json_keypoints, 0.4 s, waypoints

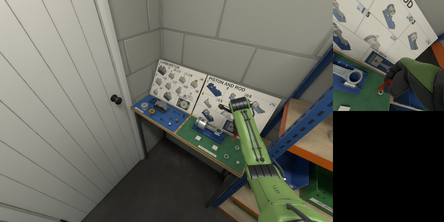R 518 -461 114, -28 5 -96, 47 -87 -18, 8, tips 15 35 124, 23 58 125, 6 58 125, -10 43 56. Base. Camera 132 -13 703, 71 -11 -69, -15 -99 0
{"arm": {"points": [551.0, -466.8, 229.5, 511.4, -448.7, 116.8, 524.5, -472.9, 111.8], "thumb": [14.7, 35.1, 124.0], "index": [23.4, 58.0, 125.4], "middle": [5.8, 58.3, 125.1], "ring": [-10.0, 42.9, 55.6]}, "base": [0.0, 0.0, 0.000]}

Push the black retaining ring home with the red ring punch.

{"arm": {"points": [527.7, -482.5, 203.9, 487.6, -474.0, 90.7, 496.9, -491.5, 87.9], "thumb": [18.8, 61.6, 113.1], "index": [20.5, 43.4, 119.6], "middle": [5.4, 44.7, 118.4], "ring": [-9.9, 42.4, 55.8]}}
